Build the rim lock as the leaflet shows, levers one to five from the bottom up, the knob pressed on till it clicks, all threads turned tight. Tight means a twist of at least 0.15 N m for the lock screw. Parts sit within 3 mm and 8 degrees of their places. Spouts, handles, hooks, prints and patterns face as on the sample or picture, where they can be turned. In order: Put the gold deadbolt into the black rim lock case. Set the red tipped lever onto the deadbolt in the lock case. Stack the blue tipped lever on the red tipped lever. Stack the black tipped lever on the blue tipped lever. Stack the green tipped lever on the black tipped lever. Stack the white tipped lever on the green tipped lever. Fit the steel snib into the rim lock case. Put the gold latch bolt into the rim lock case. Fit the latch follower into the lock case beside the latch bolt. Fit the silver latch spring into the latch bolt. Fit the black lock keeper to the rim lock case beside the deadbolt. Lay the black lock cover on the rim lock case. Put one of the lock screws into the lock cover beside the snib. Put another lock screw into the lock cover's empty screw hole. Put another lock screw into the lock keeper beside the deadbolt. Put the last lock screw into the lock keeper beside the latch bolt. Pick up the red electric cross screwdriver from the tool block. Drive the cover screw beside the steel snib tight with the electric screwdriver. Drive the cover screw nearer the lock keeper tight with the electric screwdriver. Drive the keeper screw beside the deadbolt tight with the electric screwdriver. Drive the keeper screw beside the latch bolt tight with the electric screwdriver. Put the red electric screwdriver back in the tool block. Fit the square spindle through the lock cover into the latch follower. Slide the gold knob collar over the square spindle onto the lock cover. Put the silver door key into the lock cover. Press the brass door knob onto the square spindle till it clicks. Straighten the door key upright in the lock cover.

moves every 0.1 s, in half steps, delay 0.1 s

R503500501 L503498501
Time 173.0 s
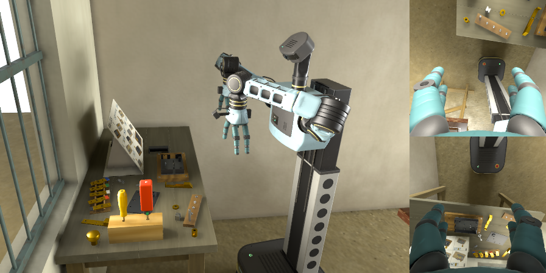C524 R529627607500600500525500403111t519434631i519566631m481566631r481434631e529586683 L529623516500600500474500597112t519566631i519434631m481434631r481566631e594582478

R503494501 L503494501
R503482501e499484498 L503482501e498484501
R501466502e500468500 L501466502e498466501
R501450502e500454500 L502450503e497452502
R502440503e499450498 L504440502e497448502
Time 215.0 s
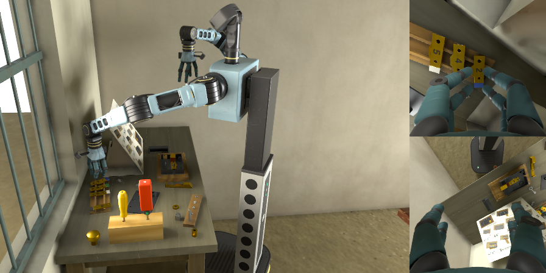C524 R480602670500600500462500408111t519434631i519566631m481566631r481434631e526561729 L381692574499600500436500577017t519516631i519484631m481484631r481517631e440602538

L497510495500508500500
L489522490500514500500r500503500
L486530490500520500500
L489532490500518500500
L494528494
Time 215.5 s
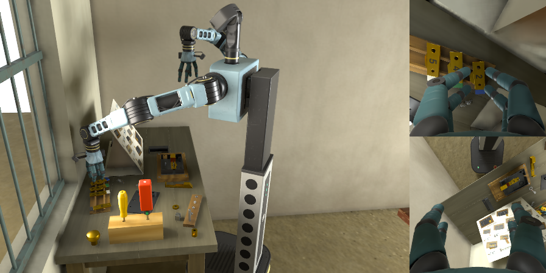C524 R480602670500600500462500408111t519434631i519566631m481566631r481434631e526561729 L379697572500600500444500583024t519520631i519480631m481480631r481520631e440606542

L498522497500504500500
L502516499
L502508499
Lt500506500i500494500m500494500r500506500
L503500501t500515500i500485500m500485500r500516500
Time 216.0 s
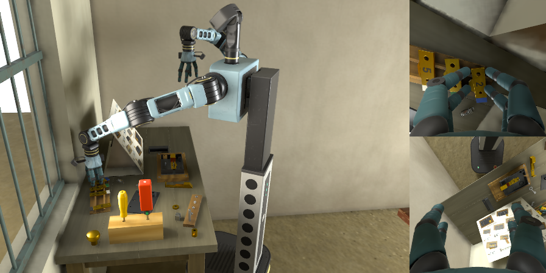C524 R480602670500600500462500408111t519434631i519566631m481566631r481434631e526561729 L378700572500600500446500584027t519522631i519479631m481479631r481521631e440608545

Lm500485500
Lm500490500r500510500
Lr500504500
Lr500501500
hold
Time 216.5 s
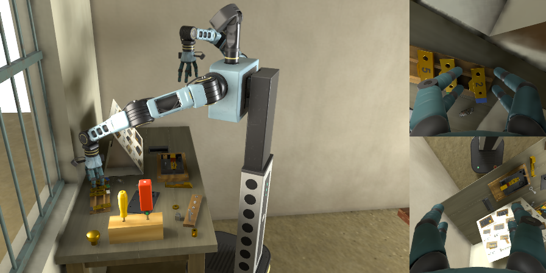C524 R480602670500600500462500408111t519434631i519566631m481566631r481434631e526561729 L378700572500600500446500584054t519535631i519465631m481465631r481535631e440608545

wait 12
L503494501
L503488501t500495501i500505500m500505500r500495500
L503478501500504500500
L503470501500508500500t500495500i500505500m500505500r500495500
L503472501500508500500t500498499
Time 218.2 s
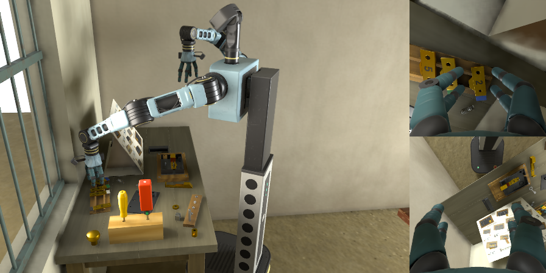C524 R480602670500600500462500408111t519434631i519566631m481566631r481434631e526561729 L378697572500600500447500585045t519530631i519469631m481469631r481531631e440606543

L503478501500506500500t500493498i500510498m500510498r500490498
L501488502500504500500t500497499i500505499m500505499r500496499
Lt500492499i500512497m500512497r500488497
Lt500502501i500497501m500497501r500503501
hold
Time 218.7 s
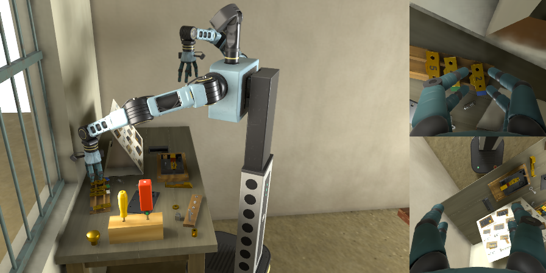C524 R480602670500600500462500408111t519434631i519566631m481566631r481434631e526561729 L378695572500600500450500587029t519524630i519479630m481478630r481522630e440605542

hold
hold
hold
hold
L504504499498498501500t500499500m500501500r500499500
L503512498498494501500
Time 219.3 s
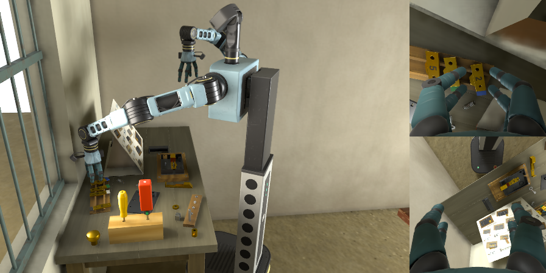C524 R480602670500600500462500408111t519434631i519566631m481566631r481434631e526561729 L378695572500600500450500586039t519528631i519473631m481472631r481528631e440605542

L502524499500492500500
L502532499500492500500
L503532501
L503524501
L503512501
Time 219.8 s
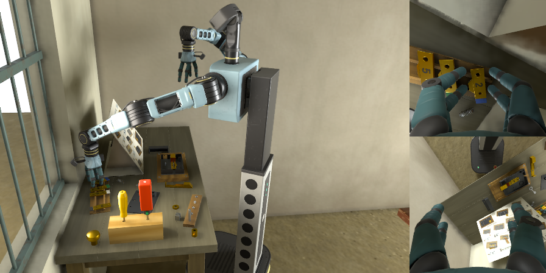C524 R480602670500600500462500408111t519434631i519566631m481566631r481434631e526561729 L378702572500600500446500584038t519527631i519473631m481473631r481527631e440609546

hold
Li500501500
Lt500495500i500506500m500505500r500495500
hold
Lt500495500i500506500m500505500r500495500
Lt500495500i500506500m500501500r500495500
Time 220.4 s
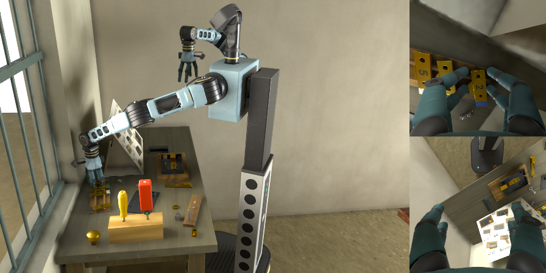C524 R480602670500600500462500408111t519434631i519566631m481566631r481434631e526561729 L378702572500600500446500584028t519522631i519478631m481476631r481524631e440609546

Lt500495500i500506500r500499500
Lt500495500i500506500
Lt500498500i500504499m500505499r500495499
Lt500494498i500512496m500514496r500486496
Lt500488495i500519492m500521493r500478492
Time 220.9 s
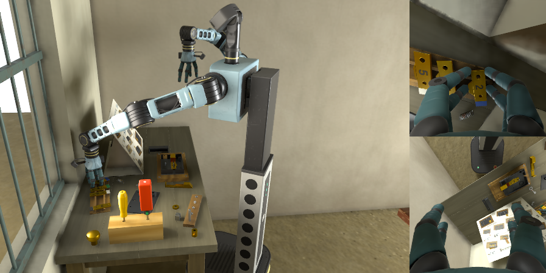C524 R480602670500600500462500408111t519434631i519566631m481566631r481434631e526561729 L378702572500600500446500584020t519518631i519482632m481477631r481522632e440609546

Lt500486494i500521490m500523491r500477491
L504496499
L504488499t500488495m500523491
L504478499i500520491
L512462492500496500500
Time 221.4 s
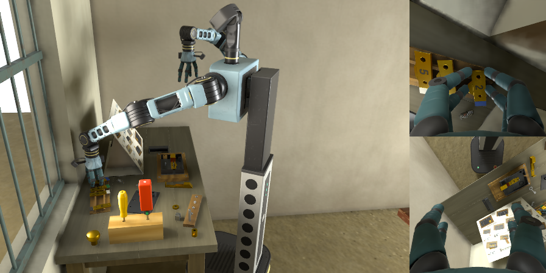C524 R480602670500600500462500408111t519434631i519566631m481566631r481434631e526561729 L378701572500600500446500584018t519518630i519483631m481477631r481521631e440608545

L528452484500492500500
L557458463500482500500
L587472446500474500500
L611484447500468500500e548462397
L624486460502466499500
